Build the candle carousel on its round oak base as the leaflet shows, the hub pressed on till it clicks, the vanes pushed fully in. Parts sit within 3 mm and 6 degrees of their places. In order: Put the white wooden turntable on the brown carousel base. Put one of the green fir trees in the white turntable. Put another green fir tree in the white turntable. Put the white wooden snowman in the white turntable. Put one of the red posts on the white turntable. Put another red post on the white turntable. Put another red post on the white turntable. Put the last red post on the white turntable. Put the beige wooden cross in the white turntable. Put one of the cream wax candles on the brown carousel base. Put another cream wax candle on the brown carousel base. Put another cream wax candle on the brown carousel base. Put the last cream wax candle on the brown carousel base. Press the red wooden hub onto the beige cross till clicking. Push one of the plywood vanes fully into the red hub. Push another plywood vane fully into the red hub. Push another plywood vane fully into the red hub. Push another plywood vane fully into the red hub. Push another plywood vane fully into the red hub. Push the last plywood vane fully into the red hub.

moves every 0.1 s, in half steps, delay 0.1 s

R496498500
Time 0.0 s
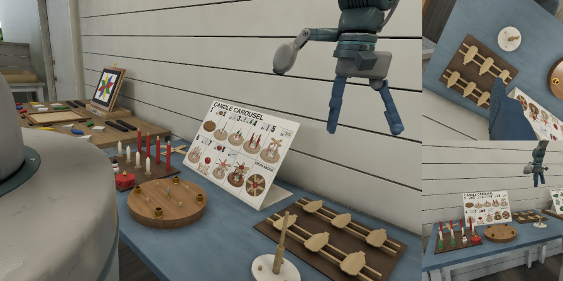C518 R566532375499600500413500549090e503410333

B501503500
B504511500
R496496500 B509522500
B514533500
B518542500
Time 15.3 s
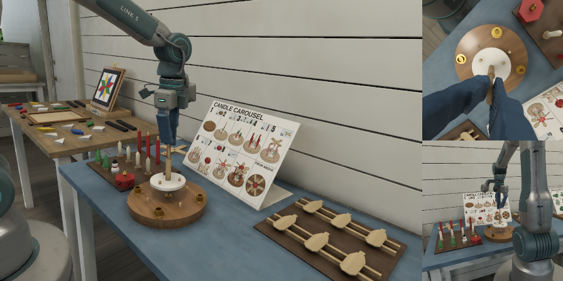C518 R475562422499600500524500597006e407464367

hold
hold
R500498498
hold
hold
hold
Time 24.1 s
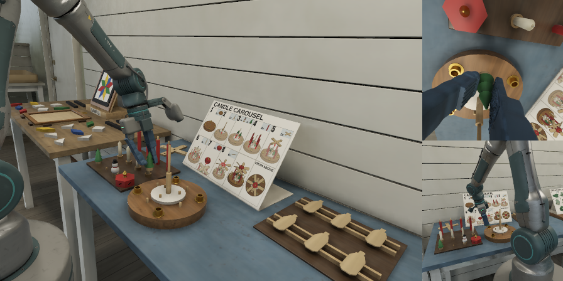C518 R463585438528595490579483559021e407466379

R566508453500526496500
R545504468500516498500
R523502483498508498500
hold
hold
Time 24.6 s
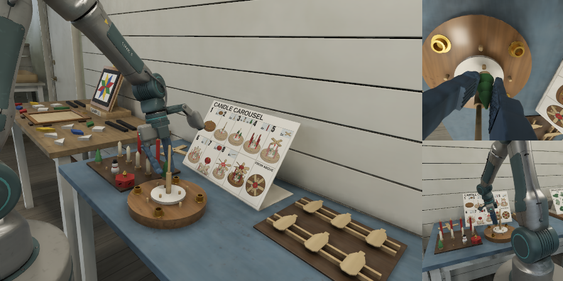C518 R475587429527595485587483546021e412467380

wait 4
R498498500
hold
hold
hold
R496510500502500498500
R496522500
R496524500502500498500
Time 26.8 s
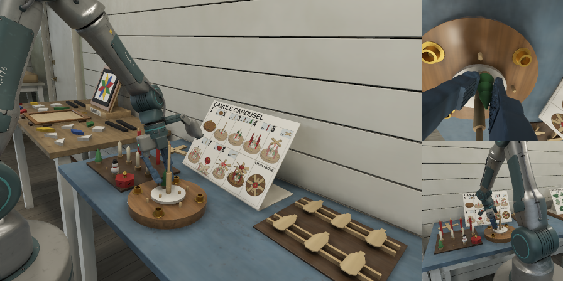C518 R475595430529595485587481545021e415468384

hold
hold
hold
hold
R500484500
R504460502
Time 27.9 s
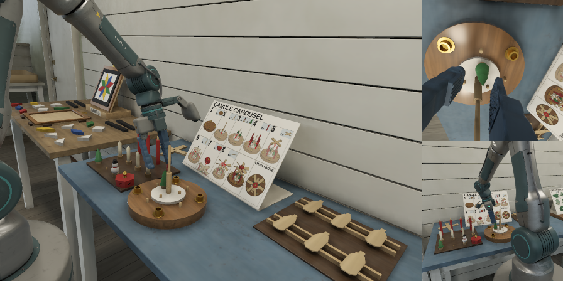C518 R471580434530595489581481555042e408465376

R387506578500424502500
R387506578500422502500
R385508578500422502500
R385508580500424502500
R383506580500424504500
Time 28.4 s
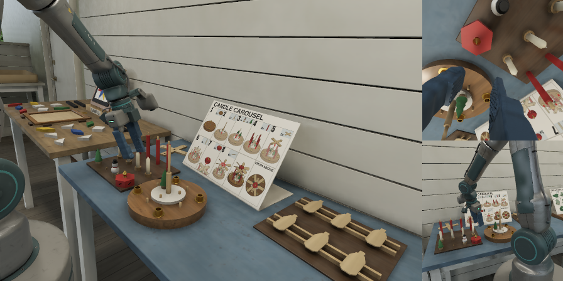C518 R445580453532595508533482593042e400464375

R385506578502424504500
R385506578502422504500
R383508576502422502500
R383508578500424502500
R389508572500428502500
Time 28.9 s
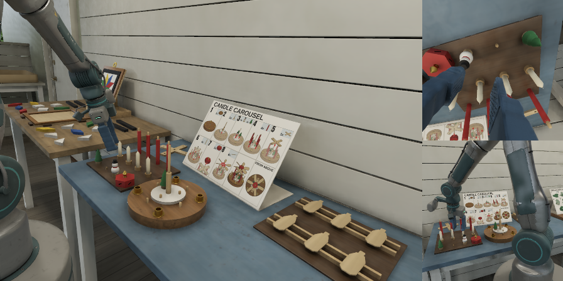C518 R417582473520595524469482593042e396465380

R403508564500436504500
R428516545502452504500
R457530524502472504500
R482532509502486502500
hold
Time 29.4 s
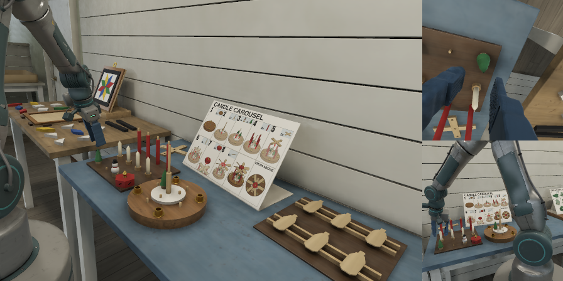C518 R396586487506595530430482569042e393468391

hold
hold
R500498498
R500502498
R502516498
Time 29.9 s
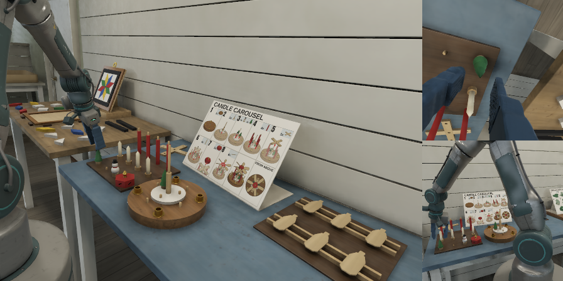C518 R395589487505595531429482568042e393469392

R502534496
R504544496
R504544494
R504536494
R504526494
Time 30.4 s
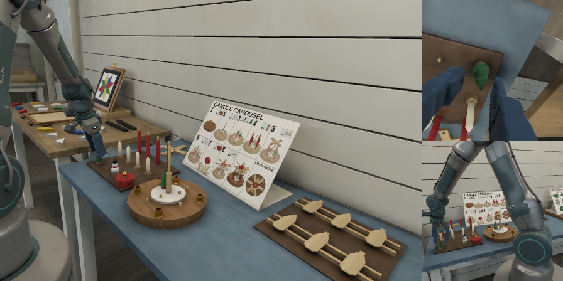C518 R396597487505595531429482568042e393471397

R504520494
R504516494500502502460
R502510496500500502460
R502502498500500500460
R500498498500500498461
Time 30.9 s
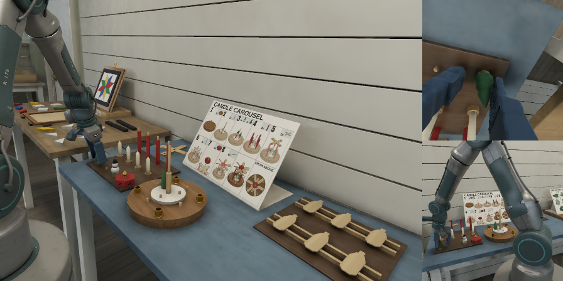C518 R396603486504595531429481568039e394473401

hold
hold
R500492498
R500466498
R502434496500498502500
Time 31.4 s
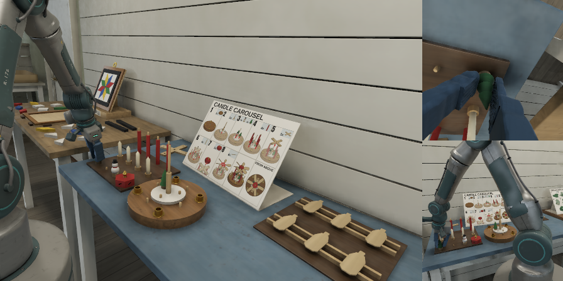C518 R396603486505595530429482568022e393473401

R515400487500492502500
R529390475500482500500
R550404460500468500500
R568432447500454500500
R580454437498446500500
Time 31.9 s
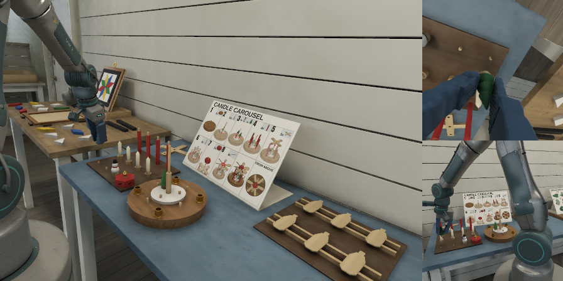C518 R401582482501595531421481559022e396466384

R587462433498444500500
R591462427498442498500
R597462424498438498500
R599460420498434498500
R601460420498434498500
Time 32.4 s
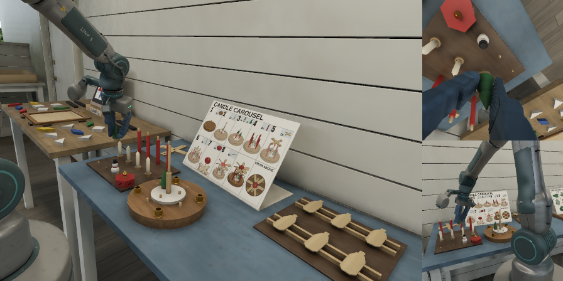C518 R422571465485595529403481514022e400463371

R601458418498434498500
R601460418496434498500
R601460418496434498500
R603460418496432498500
R603460416496432498500
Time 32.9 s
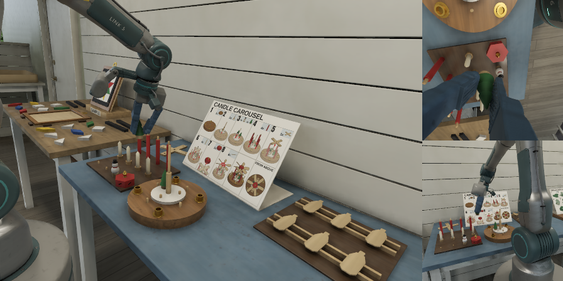C518 R447561446472594517411481458022e407464370

R603460416496434498500
R603460418498434498500
R601468418498434496500
R593502426496440496500
R576546439496452498500
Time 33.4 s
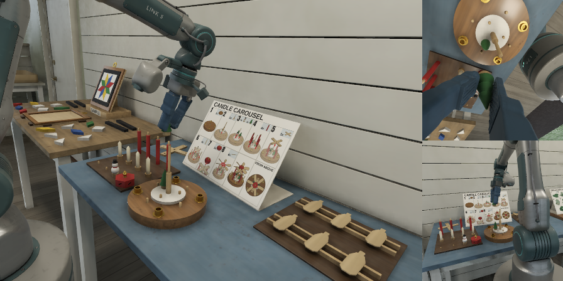C518 R472551426468595500449483416022e418467373

R545592464496470498500
R519618483
R500626496
R498618498
R498592500500500498500
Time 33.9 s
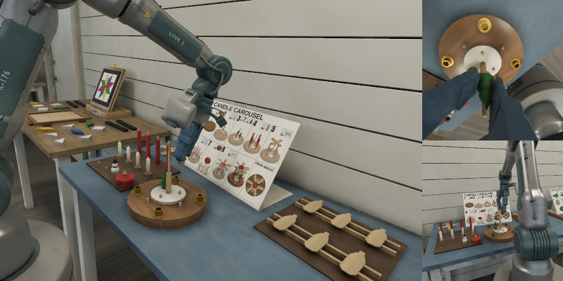C518 R483572417469595491469482407021e430471378

R498562498
R498530498
hold
hold
hold
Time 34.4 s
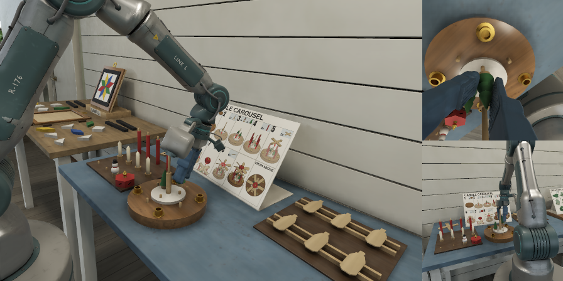C518 R483587417470595492469482407021e435474381

hold
R496510502498500500500
R496522504498500502500
R496524504
R498516502
R498510500
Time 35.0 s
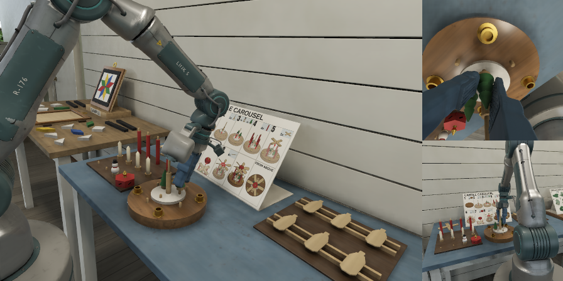C518 R483591418469595490469480407021e437476383

R498510500
R498512500498500500500
R498514500
R498510500
hold
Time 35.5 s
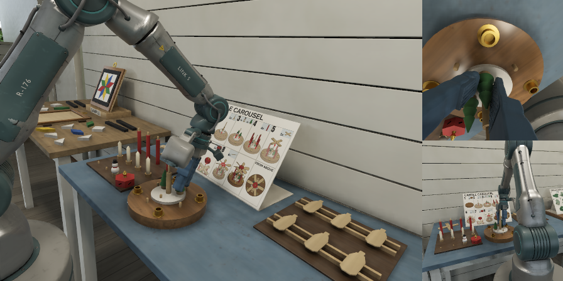C518 R483595418469594490470480407021e439477384

hold
R498498498500500500516
hold
hold
hold
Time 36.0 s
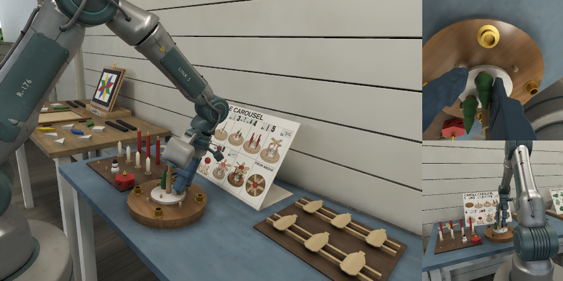C518 R483595418468594490470480407038e439477384

R496484498
R494462494
R494428492
R496396496
R498376498
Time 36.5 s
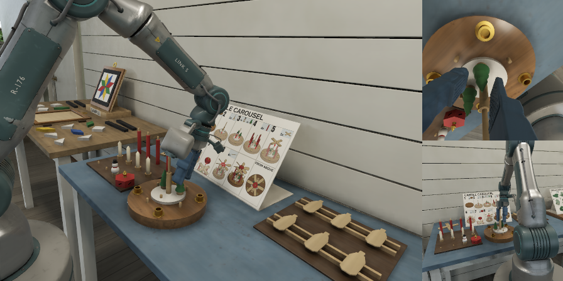C518 R482585417469594490469480407038e436475382

R498368500
R490374506500502500508
R471384517502508500500
R445426532504516498500
R418488547506524498500
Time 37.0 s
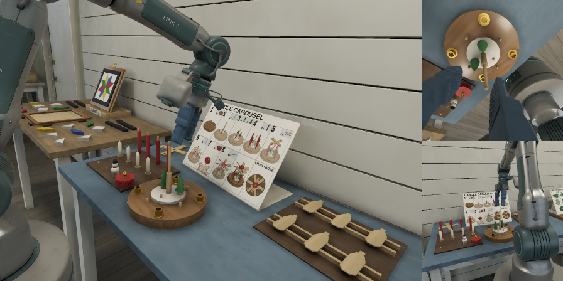C518 R479555419469595492466481408046e424469375

R402540556508530498500
R398560560508532498500
R400560560508532496500
R400562560508532496500
R400562560508532496500
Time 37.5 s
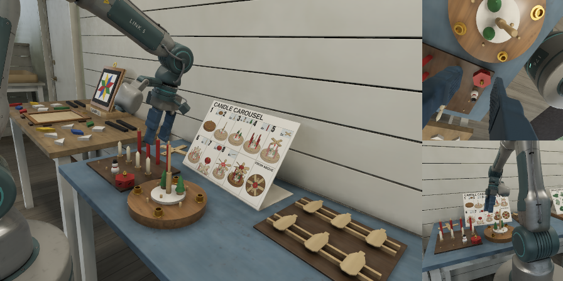C518 R456566433472596504443487419046e412465372

R402562558508532494500
R402562558508532494500
R402562558508532494500
R406560556508530494500
R412556553508528494500
